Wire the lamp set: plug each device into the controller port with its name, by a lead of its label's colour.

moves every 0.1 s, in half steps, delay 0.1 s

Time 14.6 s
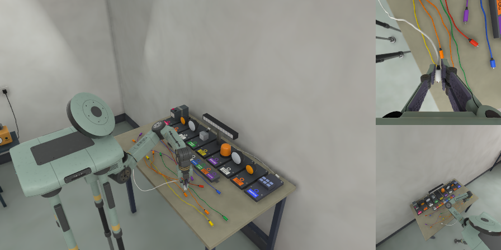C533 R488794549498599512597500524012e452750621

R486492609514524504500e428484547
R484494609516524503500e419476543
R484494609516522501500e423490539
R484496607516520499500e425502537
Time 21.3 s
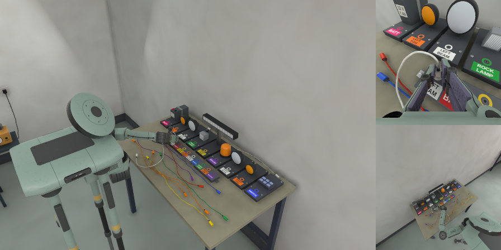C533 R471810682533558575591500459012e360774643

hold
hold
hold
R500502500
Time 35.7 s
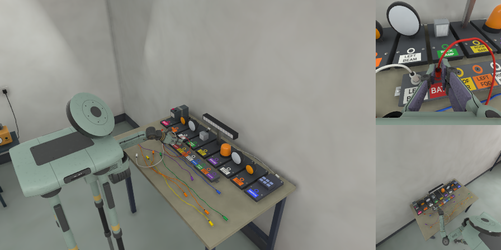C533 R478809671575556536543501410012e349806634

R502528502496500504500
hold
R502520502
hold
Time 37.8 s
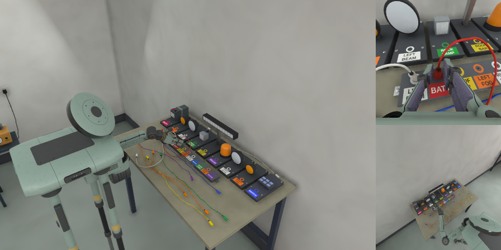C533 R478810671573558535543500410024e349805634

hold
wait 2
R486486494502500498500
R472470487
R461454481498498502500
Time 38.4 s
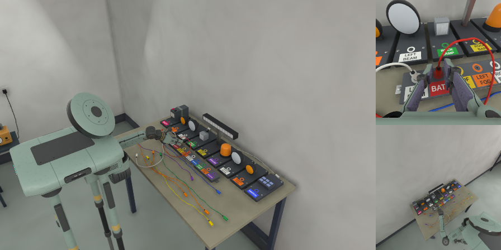C533 R476808670574557536543501410024e348805634

R459440477496496506500
R465428465492494514500
R474424447489488522500
R499442422485484527500e535382537
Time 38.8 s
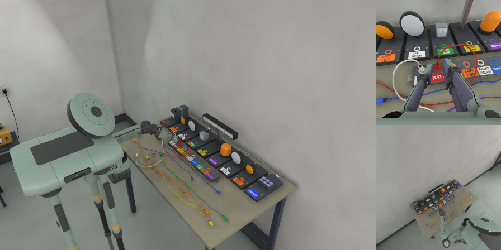C533 R468794664568564536547500412024e343795633

R521466405485484525500e561382536
R533482399485482523500e581394535
R536492397485482523500e595402531
R540496397485480521500e605408524
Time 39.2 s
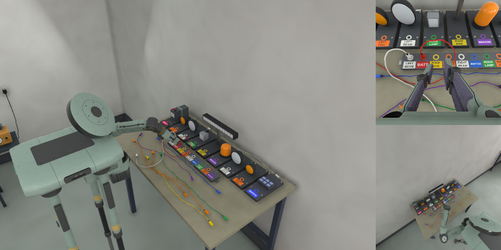C533 R471787646553577536557500418024e355770641

R540500395485480519500e615414514
R540500397485478517500e616422504
R540500395484478515500e622430494
R541500399486478512500e618440486
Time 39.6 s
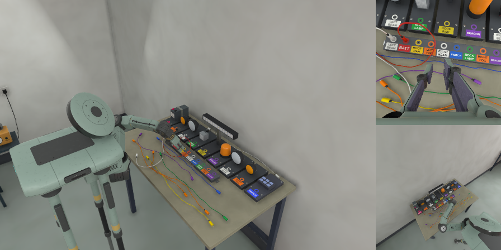C533 R481787620533588534570501429024e380751644

R541500399486476510500e626464484
R538500397484474511500e629486482
R539502399484474509500
R538500397486472508500
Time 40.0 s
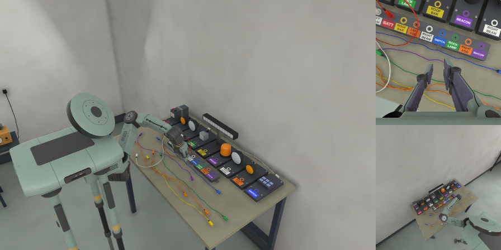C533 R489787598519594529582501443024e407742640

R538500395486470506500e610488454
R540500395486470504500e610506454
R538502395486470504500e600502447
R538502395488468504500e588490437
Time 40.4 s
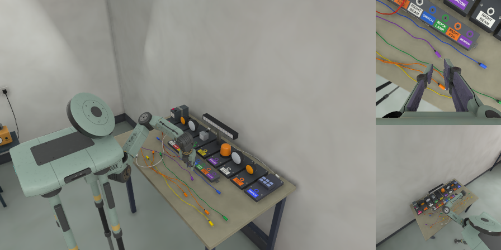C533 R497787578510597524592500460024e431740631

R536500395488468502500e576486433
R536498395488468500500e578506437
R536500397488466500500e578522437
R536504397488464500500e570518432
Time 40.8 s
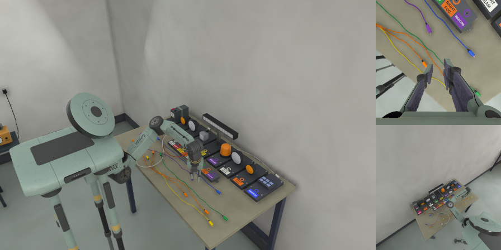C533 R506787552501599516599501487024e450738616

R536504395490464498500e559506426
R536508397490464496500e549502426
R535516399490462496500e544504428
R533528407492462496500e540512435
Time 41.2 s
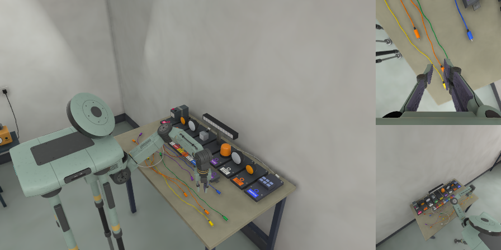C533 R514788529498600509599501515024e464741600

R531540411492464496500e536518439
R525552423492466496500e528522451
R522560435492468496500e525526463
R516558453494478496500e519526475
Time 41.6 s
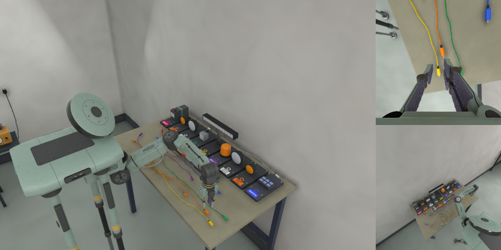C533 R519796512498600504592501538024e472744585

R513550470496486496500e513520484
R507536482
R506524488
R502512494
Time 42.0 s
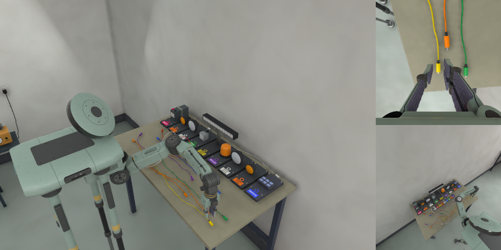C533 R522807504499600501587500549024e475749581

hold
hold
hold
hold
R500510500
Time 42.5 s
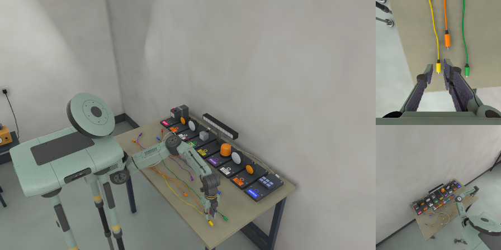C533 R522808503499600500587500549024e476750580

R502520500
R502532500
R500538500
R500536500
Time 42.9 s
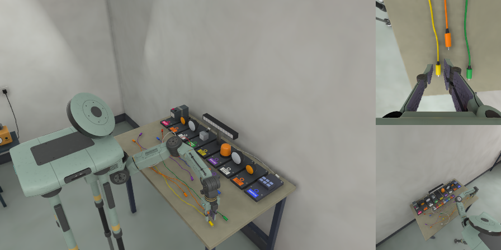C533 R522814503499600501587500549024e477752581

R500528500
R500518500
R500512500e500500500
hold
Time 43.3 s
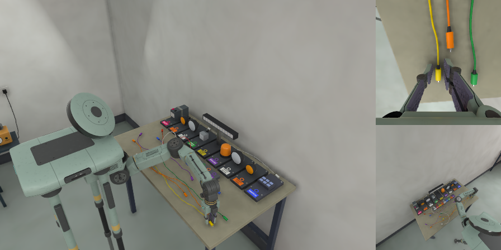C533 R522819503500600500587500549024e477755581

hold
R500500500
R500500500500500500476
hold
hold
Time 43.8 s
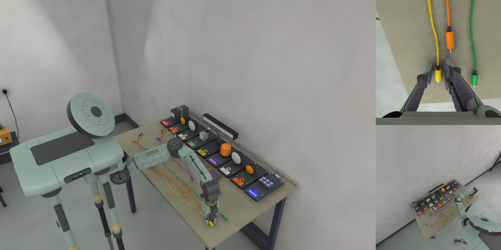C533 R522819503500600500587500549024e477755581

hold
hold
hold
hold
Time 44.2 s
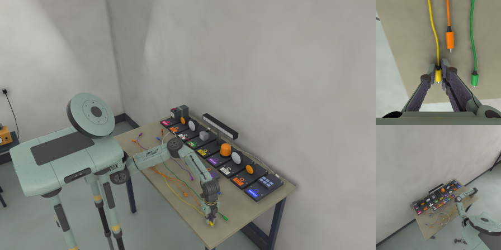C533 R522819503500600501587500549012e477755581

hold
hold
hold
R496484510
R495466522500502500500
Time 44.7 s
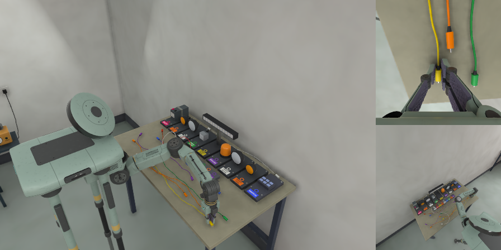C533 R522819503499600501587500549012e477755581

R493448536502508500500
R490438548504516502500e479466529
R484432563506524504500e473462535
R483432577510530506500e471466539
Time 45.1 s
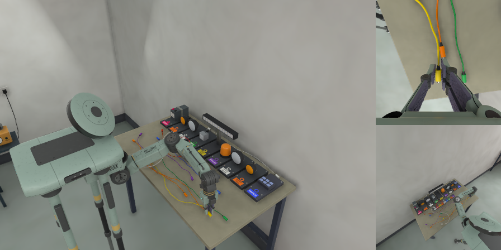C533 R520807512499600502591500541012e474750587

R481442589512530506500e468472547
R477454597512528504500e462474553
R476466603512528504500e456478560
R474478605514526504500e456484560
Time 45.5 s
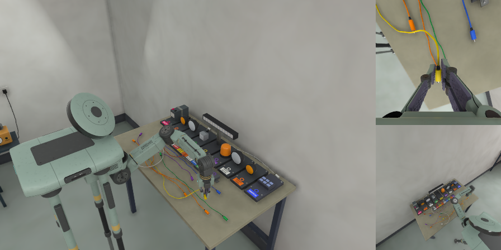C533 R516795532499599511598499520012e466743598

R474488607516524503500e454488560
R474494609516522503500e450492560
R474496607516520501500e446492556
R472496611518520501500e440492556
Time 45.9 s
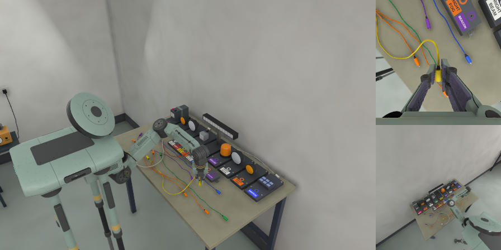C533 R510793556500598522600500502012e456740611

R472494609518520499500e438492552
R474494607518518499500e434494550
R472496609518516499500e432494546
R472496609520514497500e426496547
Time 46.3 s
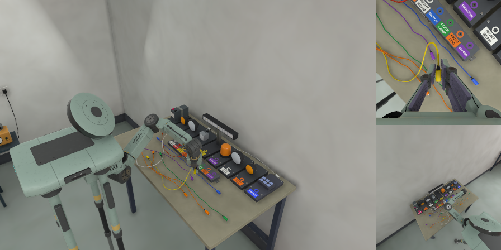C533 R504791579504594534599500487012e442739624

R472496609520514497500e423496541
R472496607522514497500e421498537
R472494607522512495500e419498533
R472494607522512495500e417500529
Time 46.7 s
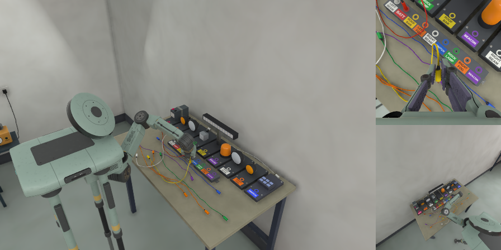C533 R498791601510589545597500478012e425738633

R472496605522512495500e415504525
R470498609524512493500e409508523
R472498609524510491500e415530527
R474502607524510491500e419548529
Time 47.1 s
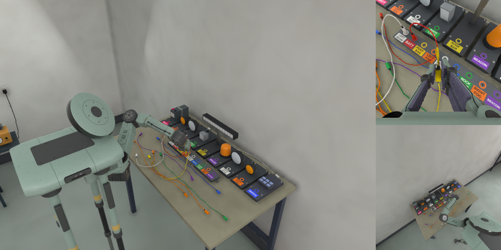C533 R491790627520578559595500468012e405739639

R476514609524510491500
R482524603524508491500
R489536594524508491500
R499548580520508491500
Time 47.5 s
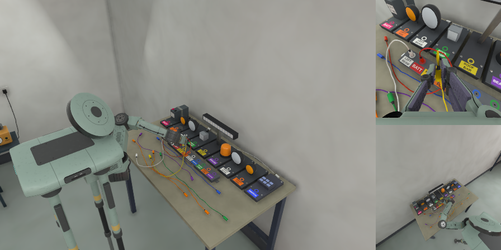C533 R487793650529565570592500462012e388748644

R506552558514504494500
R511548538508502496500
R511536522
R508524514
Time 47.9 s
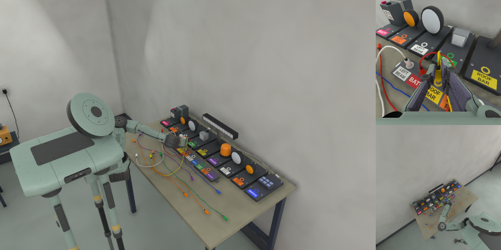C533 R488803662534557575591501459012e383756646

R504512506
hold
hold
hold
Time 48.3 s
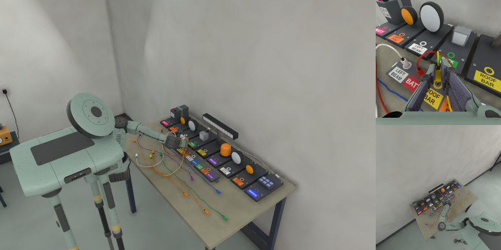C533 R489806663534557575591500459012e383758646

hold
hold
hold
hold
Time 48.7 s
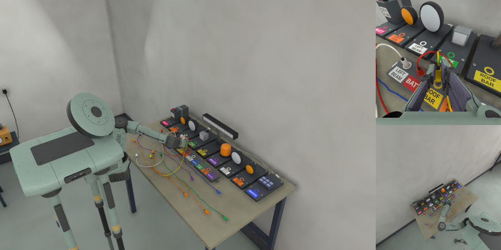C533 R489806663534557575591500459012e383758646

hold
hold
R500506502
R500514504
R502516502
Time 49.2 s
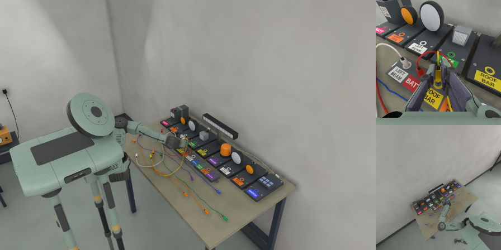C533 R489807663534557575591500459012e383758646

R502514500
R500510500
R498508500
R498508498
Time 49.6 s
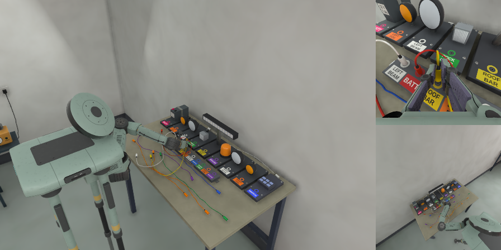C533 R489809663534557575591500459012e384759647

R498508496
R496508492
R494506488
R491506484
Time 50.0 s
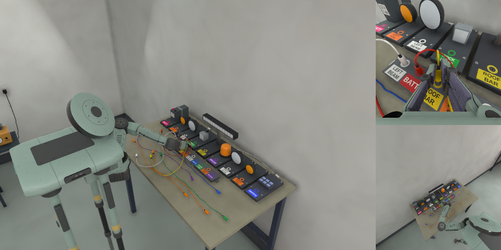C533 R489809663534556575591500459012e384760647

R491508482
R489508482
R489510484
R492510488
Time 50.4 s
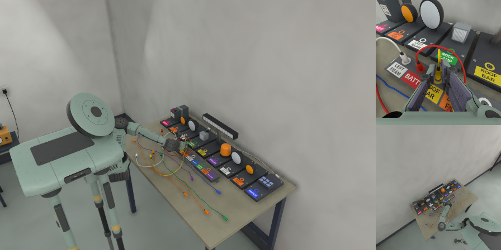C533 R487809660535556575591500458012e383759647

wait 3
R498508498
hold
hold
R498514500
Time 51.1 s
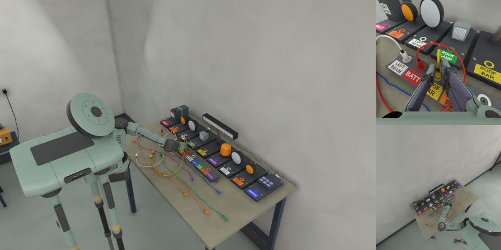C533 R487809659534556575591500459012e383759647

R500518502e502498500
R500520502
R500520502
R500522502
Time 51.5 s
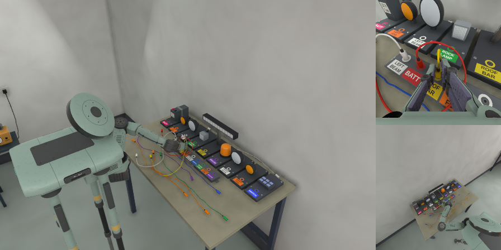C533 R487810659534556575591500459012e384759647

hold
R500522502
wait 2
R500516502
R500508502
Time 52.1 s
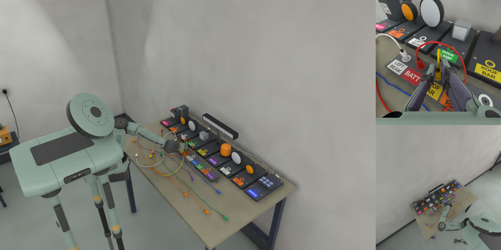C533 R487810659535555576591500459012e384759647

R500502502
R500498500
R500496500
hold
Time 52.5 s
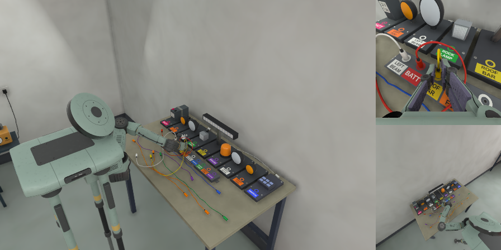C533 R487810659534557575591500459012e383759647

hold
R500500500
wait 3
R500500500500500500512
hold
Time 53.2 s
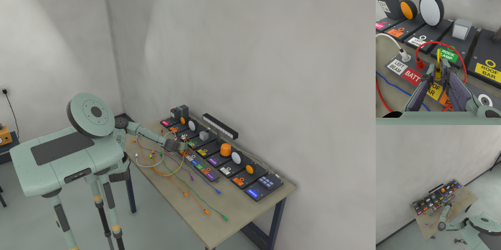C533 R487810659534558574591500459012e384759647

hold
hold
hold
hold
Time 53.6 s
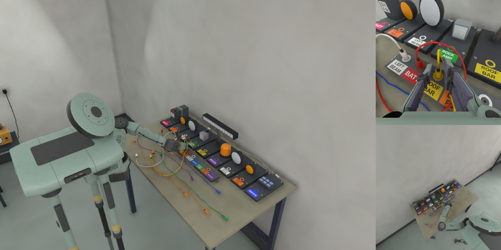C533 R487810660534558575591500459024e384758647

R494488488
R487474474
R483456465
R481444459
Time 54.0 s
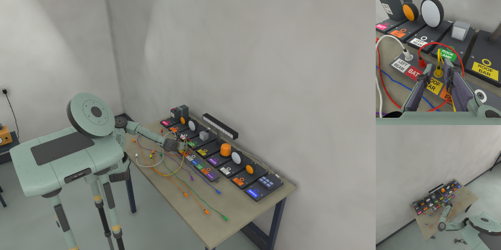C533 R485806656534558574591500459024e383757646

R483436459
R483432461
R485440467
R489454476
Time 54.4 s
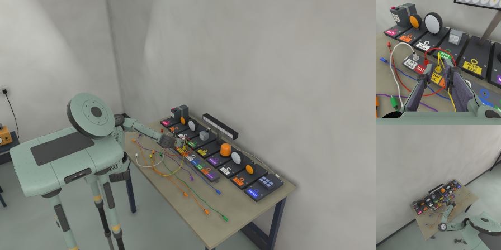C533 R481792647534558574591500458024e381750644

R496476488
R500492496
hold
hold
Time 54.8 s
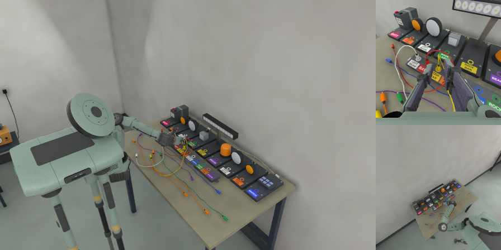C533 R480787645534558574591500459024e380747642

hold
R502500502
R508500502500504498500e496496498
R516496503502508496500
R522492507502510496500
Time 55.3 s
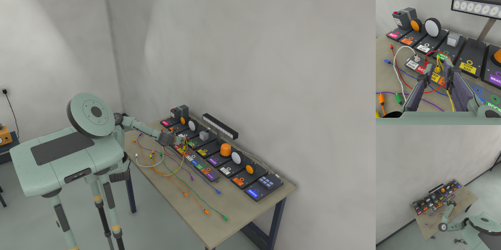C533 R481787645536557574590499457024e380747642

R530490511504512494500e494504500
R538488513506516492500e492504500
R545482516506520492500e490506500
R547478518508524492500e488508500
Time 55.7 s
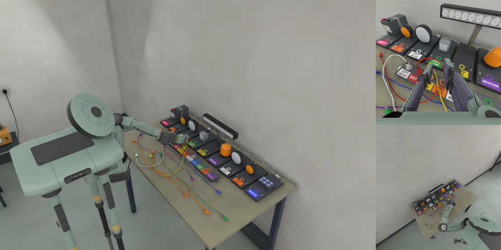C533 R488785647544553572586497449024e379747642

R553472518512528490500e486510500
R555466518516530489500e486510500
R557460520520532489500e484514503
R557456520524536489500e484512501
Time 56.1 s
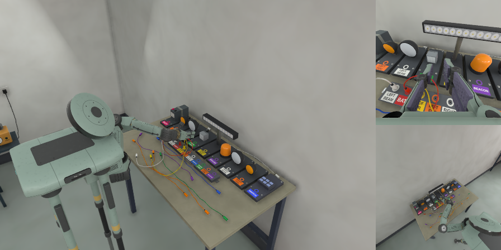C533 R499779651561544566574497433024e377749642

R555452522530538489500e480512501
R549450518534538491500
R543448515538540493500
R536448513544540492500
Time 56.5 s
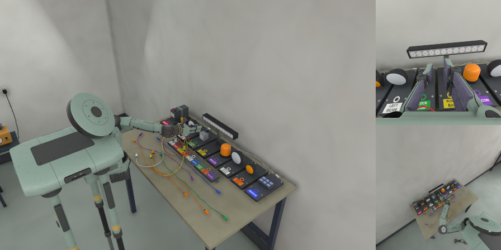C533 R512767655582525552551511415024e374751643

R528454509548540492500
R522460503554542496500
R512470500556542498500
R502480496560540500500
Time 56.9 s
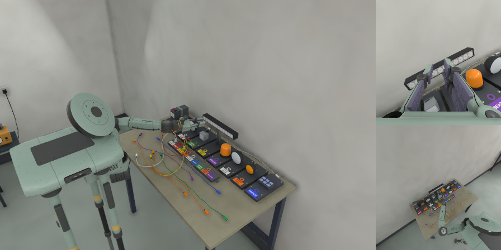C533 R518758657595506530525543413024e370754643

R498488494560540500500
R498486492556540502500
R500484492554540504500
R496492496550538510500e512500504
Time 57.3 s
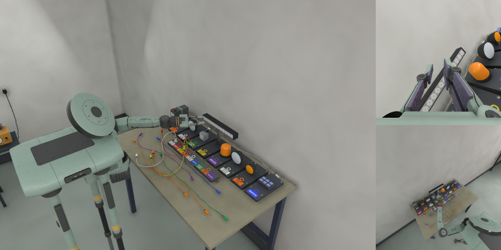C533 R518755656600500505504574432024e367757642

R490514504549536516500e516504505
R479536519547530524500e514500504
R469552531545526532500e514496504
R457564543541522541500e516494503
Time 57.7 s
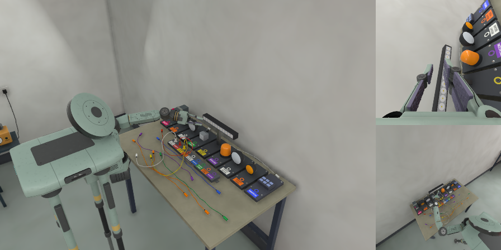C533 R515757657597515481480592466024e369757643

R446574558538518545500e516496503
R432578570534512549500e514494502
R423574579530508551500e516492501
R413566581526502553500e516492501
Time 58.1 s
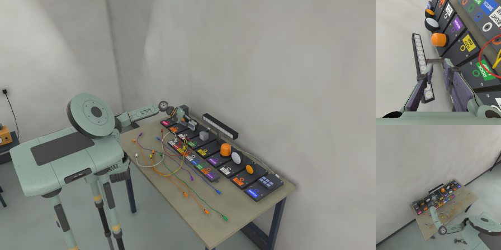C533 R504773670584550478448585497024e372757644

R405558581522498553500e514492502
R399548580518494551500e514492502
R394538574514492550500e514492502
R392530568510490550500e516492501
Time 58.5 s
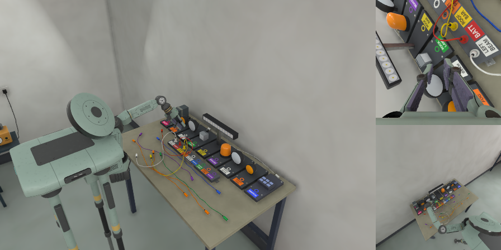C533 R483786688558581489420559509024e375756644

R396520558508488546500e514492502
R400514549505486542500e510494500
R409508539503486538500e510496500
R419502529501486534500e510496502
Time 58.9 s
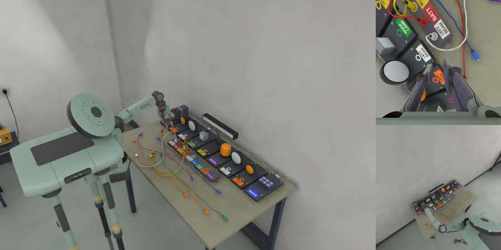C533 R457791702525597498403525502024e377755644

R429498522501488530500e508496500
R443496516501490522500e506496500
R454496512501492518500e504498500
R466496507500492514500e506496502
